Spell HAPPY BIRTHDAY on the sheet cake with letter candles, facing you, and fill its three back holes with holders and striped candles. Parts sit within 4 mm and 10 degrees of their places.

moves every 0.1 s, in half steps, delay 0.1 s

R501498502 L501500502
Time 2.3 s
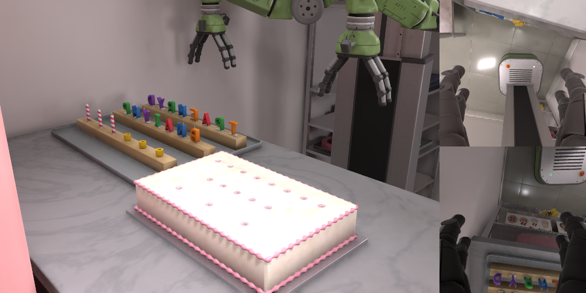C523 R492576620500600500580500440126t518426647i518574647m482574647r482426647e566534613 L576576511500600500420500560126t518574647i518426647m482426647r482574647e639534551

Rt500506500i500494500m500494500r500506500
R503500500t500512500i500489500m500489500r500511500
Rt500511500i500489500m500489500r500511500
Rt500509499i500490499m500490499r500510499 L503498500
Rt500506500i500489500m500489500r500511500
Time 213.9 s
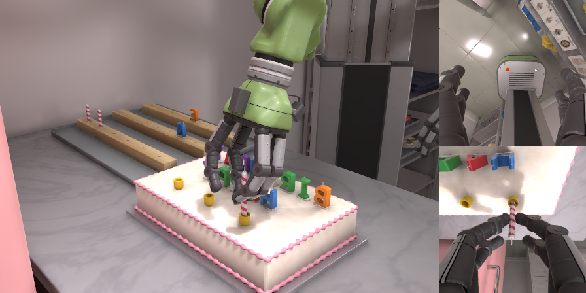C523 R503578392472594480566503425004t518490647i518510647m482522647r482478647e539534479 L624598476500600500400500505126t518574647i518426647m482426647r482574647e654556545

hold
hold
Rt500496500i500502499
Rt500493500i500503499
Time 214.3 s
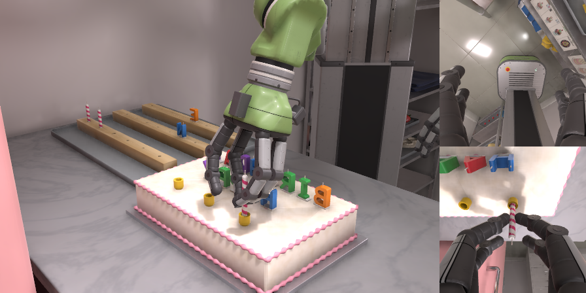C523 R503579392472594480566503425004t518490647i518510647m482522647r482478647e539534479 L624598476500600500400500505126t518574647i518426647m482426647r482574647e654556545

Rt500492499i500503498
Rt500496500i500502500
Rt500503500i500500501
Rt500505500i500499501
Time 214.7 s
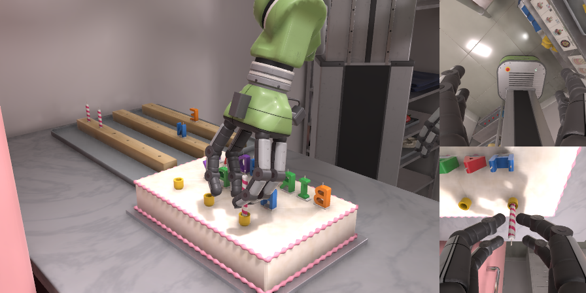C523 R503579392472594480566503425014t518483647i518513646m482522647r482478647e539534479 L624598476500600500400500505126t518574647i518426647m482426647r482574647e654556545

Rt500505499
hold
Ri500499500
hold
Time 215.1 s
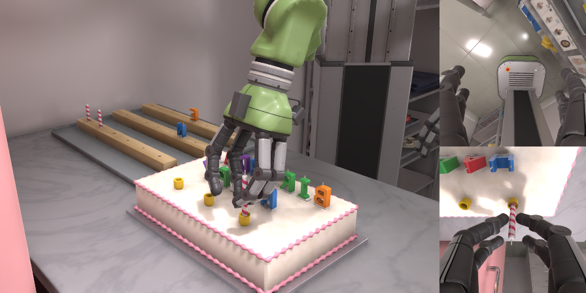C523 R503579392472594480566503425008t518488646i518512647m482522647r482478647e539534479 L624598476500600500400500505126t518574647i518426647m482426647r482574647e654556545

hold
R500468503t500492500i500508500m500498500r500502500
R501436504500496500500
R498412510502486499500i500507500
R491410523502476499500
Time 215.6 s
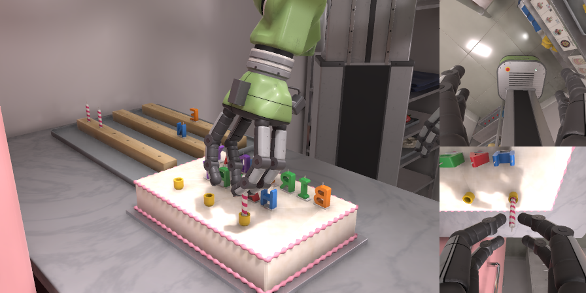C523 R503571393473594479567503426020t518481646i518518647m482520647r482480647e538531478 L624598476500600500400500505126t518574647i518426647m482426647r482574647e654556545

R472444551502472499500
R454490582502472499500
R445516597503470497500
R444520598503470497500
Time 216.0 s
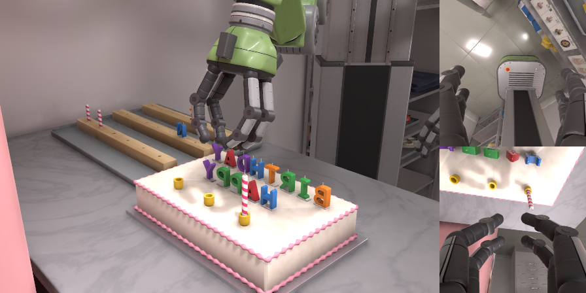C523 R496562405478594474581503441023t518480646i518520647m482520647r482480647e531541487 L625598476500600500400500505126t518574647i518426647m482426647r482574647e654556545

R444520598503470497500
R446522598503470497500
R446520598503472497500
R446520598504472499500
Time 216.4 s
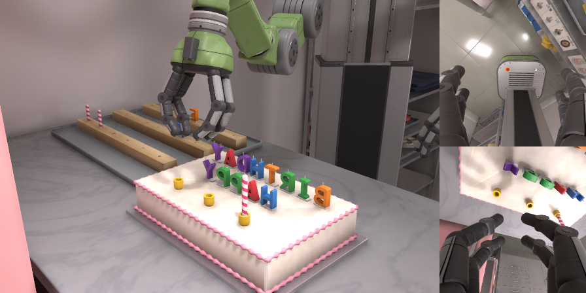C523 R484567425486595471592502461023t518480646i518520647m482520647r482480647e524550500 L624598476500600500400500505126t518574647i518426647m482426647r482574647e654556545

R446520598503470500500
R445522597502470499500
R445522597503470497500
R448520597504472499500
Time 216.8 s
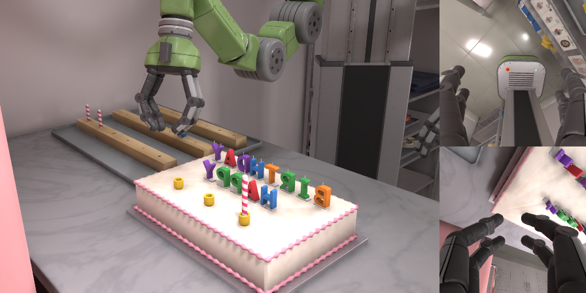C523 R472571445493595469598502481024t518480646i518520647m482520647r482480647e518555513 L624598476500600500400500505126t518574647i518426647m482426647r482574647e654556544

R448518597503472500500
R448516597503472500500
R448512597503470500500
R448512597503470500500
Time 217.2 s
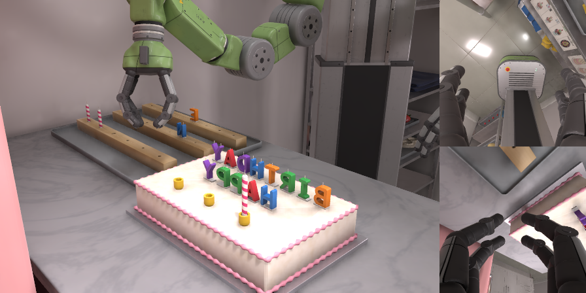C523 R460575465499595470600502502024t518480646i518520647m482520647r482480647e513554524 L624598476500600500400500505126t518574647i518426647m482426647r482574647e654556544

R448510597503472500500
R448508597503472500500
R448506597503472500500
R448504597503472500500
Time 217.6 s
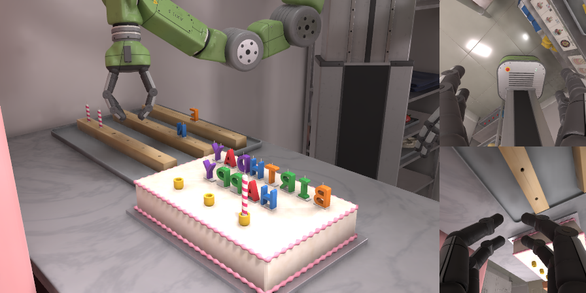C523 R448578485506596472597501524024t518480646i518520647m482520647r482480647e507549533 L624598476500600500400500505126t518574647i518426647m482426647r482574647e654556544

R448504597503470500500
R449504596503470500500
R449504596501472502500
R449504599503472503500
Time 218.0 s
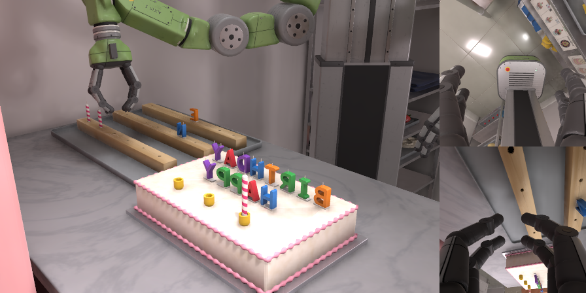C523 R437579506512596475590500544024t518480646i518520647m482520647r482480647e499541541 L624598476500600500400500505126t518574647i518426647m482426647r482574647e654556544

R449504599503472503500
R451504595503474503500
R461510576501480502500
R472514554501486502500
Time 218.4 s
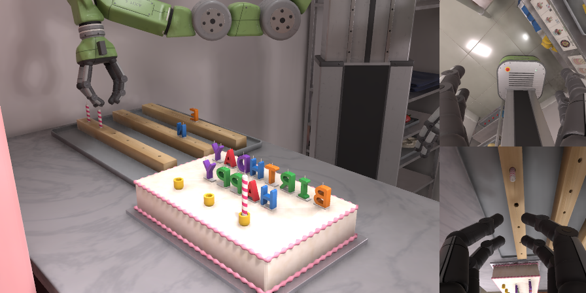C523 R426581526516596478579500561024t518480646i518520647m482520647r482480647e490533548 L624598476500600500400500505126t518574647i518426647m482426647r482574647e654556544

R486510530503492503500
R498502510
R503498500501500502500
hold
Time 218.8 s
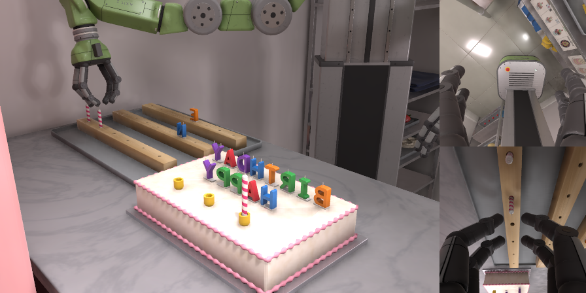C523 R422583531517597480576500565024t518480646i518520647m482520647r482480647e488532549 L624598476500600500400500505126t518574647i518426647m482426647r482574647e654556544

hold
R501516502e502492499 Le500502500
R500532500
R502540499
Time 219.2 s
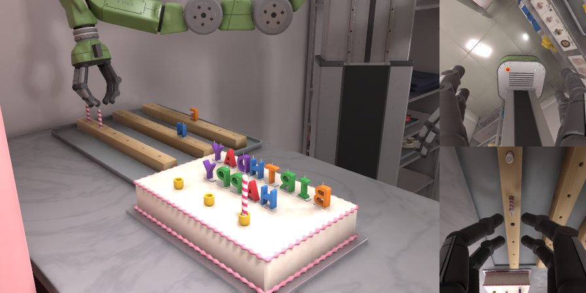C523 R422585531517597480576500565024t518480646i518520647m482520647r482480647e488532549 L624598476500600500400500505126t518574647i518426647m482426647r482574647e654557544

R503540500
R504536502
R504530502
R503518503
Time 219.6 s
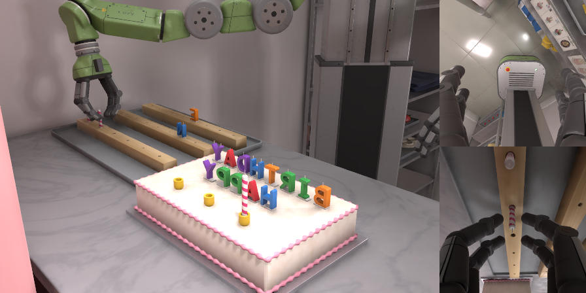C523 R422594531517597480576500565024t518480646i518520647m482520647r482480647e489536549 L624598476500600500400500505126t518574647i518426647m482426647r482574647e654557544

hold
R501498502
hold
Rt500508500i500492500
Rt500510500
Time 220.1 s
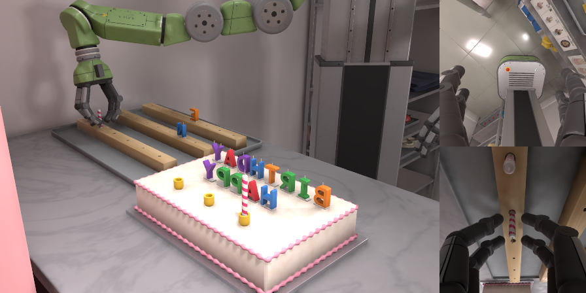C523 R422595531517597480576500565020t518482646i518518647m482520647r482480647e489537549 L624598476500600500400500505126t518574647i518426647m482426647r482574647e654557544

Ri500492500
Ri500495500
hold
Rt500502500i500496499
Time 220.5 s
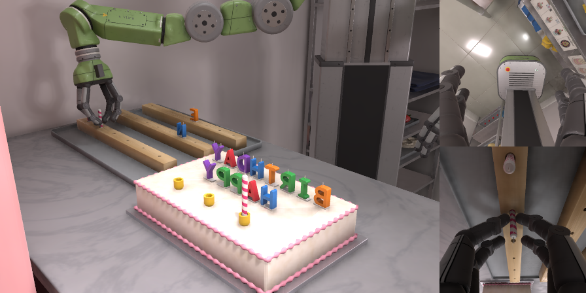C523 R422595531517597480576500565006t518489647i518511647m482520647r482480647e489537549 L624598476500600500400500505126t518574647i518426647m482426647r482574647e654557544

Ri500495499
Rt500503500i500494498
Rt500504499i500493498
Ri500493497
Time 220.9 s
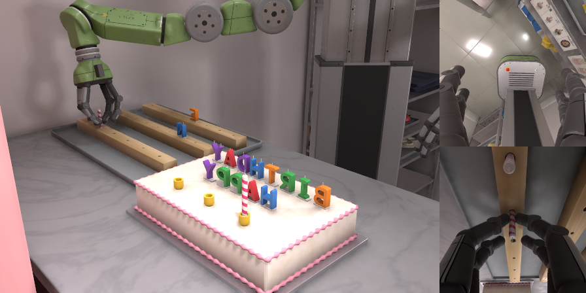C523 R422595531517597480576500565004t518490647i518510647m482520647r482480647e489537549 L624598476500600500400500505126t518574647i518426647m482426647r482574647e654557544

Rt501505498
hold
hold
R504492502
R504484502
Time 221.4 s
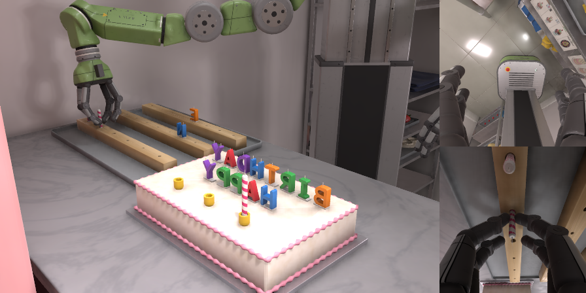C523 R422595531517597480576500565004t519490647i518510647m482520647r482480647e489537549 L624598476500600500400500505126t518574647i518426647m482426647r482574647e654557544

R501476502
R501470502
R501464502
R503456500
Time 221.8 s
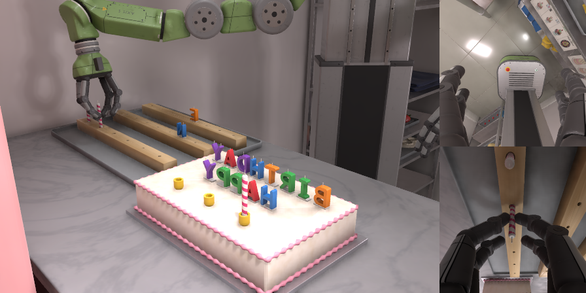C523 R422589531517597480576500565004t519490647i518510647m482520647r482480647e489534549 L624598476500600500400500505126t518574647i518426647m482426647r482574647e654557544

R504436499500508500500
R508420491500520500500
R521430462500526500500
R539450431500530500500
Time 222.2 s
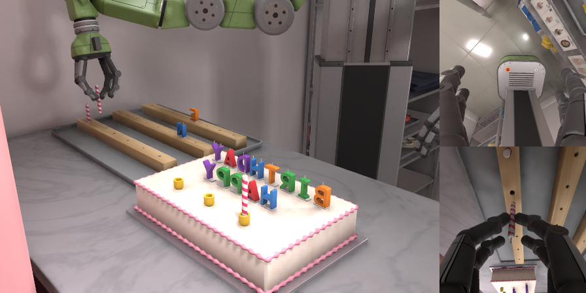C523 R424575527514597478583501555004t519490647i518510647m482520647r482480647e491529548 L624598476500600500400500505126t518574647i518426647m482426647r482574647e654557544

R550470412500532497500
R550480407500532497500
R552484406499530498500
R552486406499530498500
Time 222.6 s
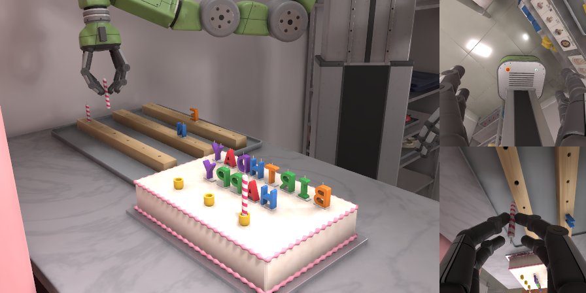C523 R434570508508597476594500535004t519490647i518510647m482520647r482480647e500535540 L624598476500600500400500505126t518574647i518426647m482426647r482574647e654557544

R553486407499532498500
R553488407499532498500
R553490407499532498500
R553490407499530498500
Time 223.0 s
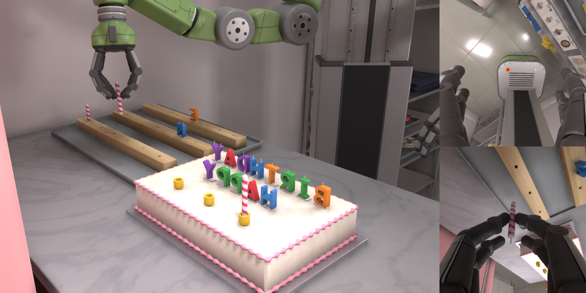C523 R445568488503597475599500511004t519490647i518510647m482520647r482480647e507541532 L624598476500600500400500505126t518574647i518426647m482426647r482574647e654557544

R553492407500530500500
R553494407500532500500
R553496407497532500500
R552498408497532500500
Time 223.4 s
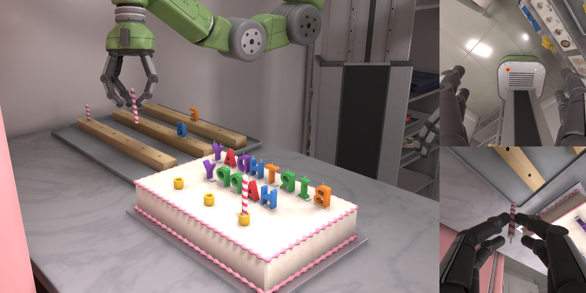C523 R456567467497597475599500488004t519490647i518510647m482520647r482480647e512547522 L624598476500600500400500505126t518574647i518426647m482426647r482574647e654557544

R552498408500532500500
R554498409500532500500
R554496409498532501500
R554496409497532500500
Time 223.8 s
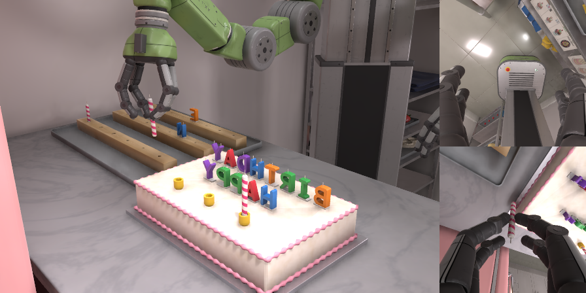C523 R467567447491597477594500465004t519490647i518510647m482520647r482480647e517549510 L624598476500600500400500505126t518574647i518426647m482426647r482574647e654557544

R555496406497532500500
R554498409498532501500
R554498409498532501500
R554498409500532500500
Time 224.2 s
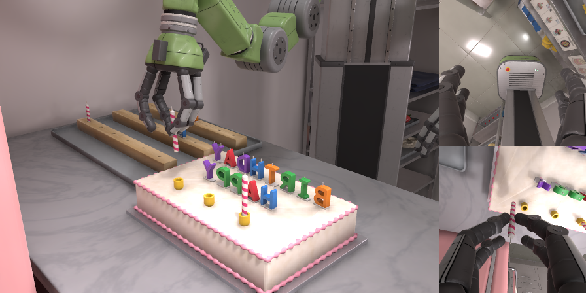C523 R478567427485597479583500444004t519490647i518510647m482520647r482480647e522546497 L624598476500600500400500505126t518574647i518426647m482426647r482574647e654557544

R554498409497532500500
R552504416497532500500
R541520440498524501500
R527532467498516501500
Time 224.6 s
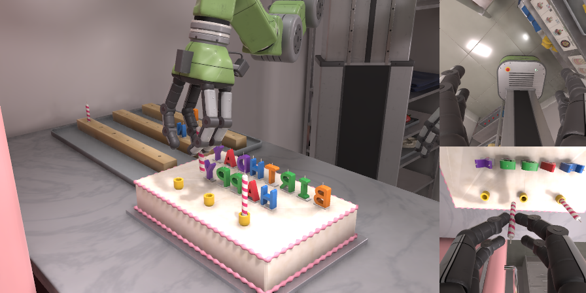C523 R489569410481597483568501427004t519490647i518510647m482520647r482480647e528538486 L624598476500600500400500505126t518574647i518426647m482426647r482574647e654557545

R512526490497508500500
R503508500497504500500
hold
hold
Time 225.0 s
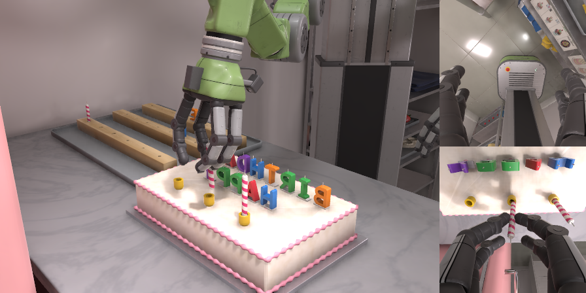C523 R490573408481597483565500424004t519490647i518510647m482520647r482480647e530539486 L624598476500600500400500505126t518574647i518426647m482426647r482574647e654557545

hold
R500502500503500503500
R500506500506500508500
R500508500506500508500
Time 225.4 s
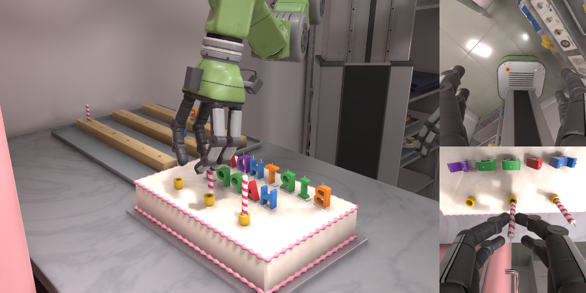C523 R490574408478596485565503424004t519490647i518510647m482520647r482480647e530538485 L624598476500600500400500505126t518574647i518426647m482426647r482574647e654557545

R503508500
R501510502
R503510503
R503510503
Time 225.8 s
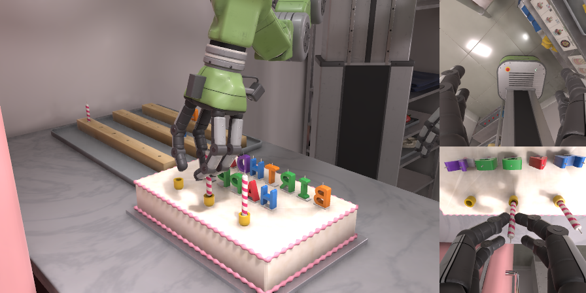C523 R490576408477596487565505424004t519490647i518510647m482520647r482480647e531539485 L624598476500600500400500505126t518574647i518426647m482426647r482574647e654557545

R503510503
R503510503
R501508502
R501506502
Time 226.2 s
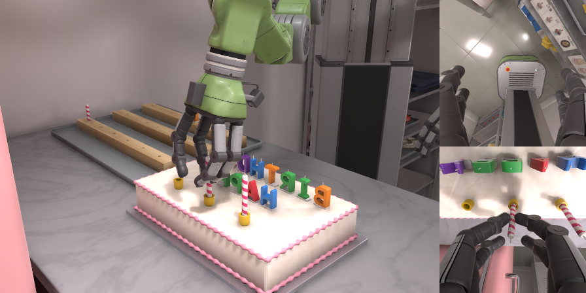C523 R490579407477596487565505424004t519490647i518510647m482520647r482480647e531540485 L624598476500600500400500505126t518574647i518426647m482426647r482574647e654557545

hold
hold
hold
Rt500495500i500503500
